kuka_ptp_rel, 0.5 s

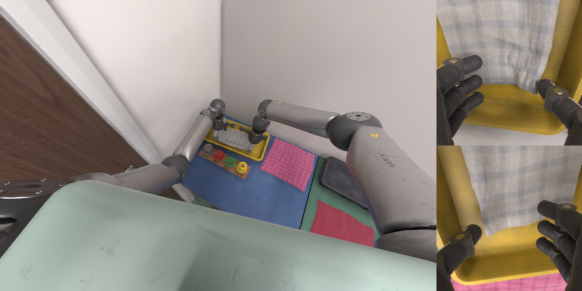R joints 76 10 -110 61 -60 -7 155, 608 -82 47, 10 -1 -99, 97 -21 10, 61, tips 0 -40 145, 23 38 147, 0 39 147, -23 38 147. L joints 31 -4 -8 61 -16 -86 13, 651 126 49, 10 -2 -99, -97 21 -10, 60, tips 0 40 145, 23 -37 147, 0 -37 147, -23 -36 147. Torso joints 866. Base. Camera 124 15 778, 51 11 -85, 22 -98 0

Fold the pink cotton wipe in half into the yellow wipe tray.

R: PTP_REL {A1 6.35, A2 1.72, A3 -2.08, A4 5.45, A5 -1.68, A6 5.54, A7 -12.56}
R: GRIP(63.9)
L: PTP_REL {A1 -6.70, A2 -1.20, A3 -2.16, A4 19.11, A5 6.86, A6 -14.31, A7 11.21}
L: GRIP(63.4)
L: SET_middle({middle_x 0.0, middle_y -0.9, middle_z -0.2})
